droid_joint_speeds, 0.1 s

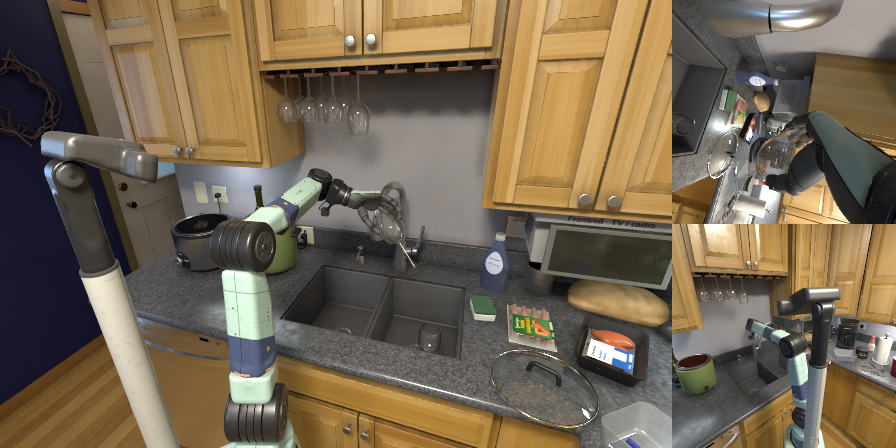R joints -63 12 -18 76 -63 81 19, 480 211 1250, 23 -81 -55, 97 22 9, 62, tips 16 9 125, 22 86 126, 4 86 125, -13 82 121, -28 83 109. Camera -17 -574 1659, 36 84 -40, 91 -41 -4

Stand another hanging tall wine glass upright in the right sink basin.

[0.29, -0.40, -0.03, 0.48, 0.77, -0.88, 0.34, 0.50, -0.014, 0.002, -0.005, 0.000, 0.000, 0.000, 0.000, 0.000, 0.000, 0.000, 0.000, 0.000, 0.000, 0.000, 0.000]
